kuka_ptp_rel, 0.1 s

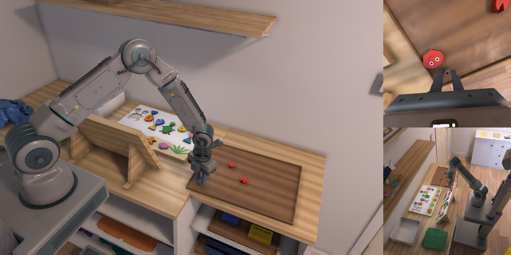R joints 24 57 -24 101 40 31 -55, 446 -341 36, 0 0 -100, -31 -95 0, 21. Torso joints 612. Base. Camera -266 -629 861, 73 34 -59, 44 -90 2

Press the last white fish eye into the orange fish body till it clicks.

PTP_REL {A1 0.15, A2 0.33, A3 0.19, A4 -0.17, A5 0.09, A6 -0.20, A7 -0.07}
